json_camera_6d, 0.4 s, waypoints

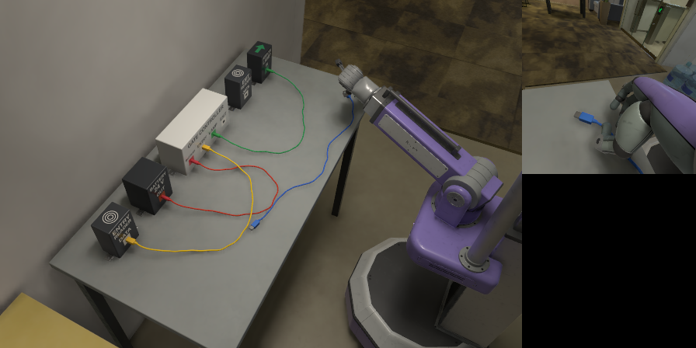R 353 -306 1730, -20 30 93, 91 -29 29, 10, tips 17 27 104, 18 69 105, 7 36 87, -9 32 78, -18 32 70. Base. Camera 1156, 0 -65 -76
{"arm": {"position": [0.353, -0.306, 1.730], "rotation": [-0.353, -0.911, 0.214, 0.913, -0.285, 0.292], "gripper": 0.010, "thumb": [0.017, 0.027, 0.104], "index": [0.018, 0.069, 0.105], "middle": [0.007, 0.036, 0.087], "ring": [-0.009, 0.032, 0.078], "little": [-0.018, 0.032, 0.070]}, "base": [0.000, 0.000, 0.000]}

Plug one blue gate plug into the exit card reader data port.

{"arm": {"position": [0.341, -0.308, 1.778], "rotation": [-0.387, -0.898, 0.209, 0.895, -0.313, 0.317], "gripper": 0.010, "thumb": [0.017, 0.028, 0.104], "index": [0.018, 0.068, 0.105], "middle": [0.006, 0.036, 0.087], "ring": [-0.009, 0.031, 0.078], "little": [-0.018, 0.032, 0.070]}, "base": [0.000, 0.000, 0.000]}
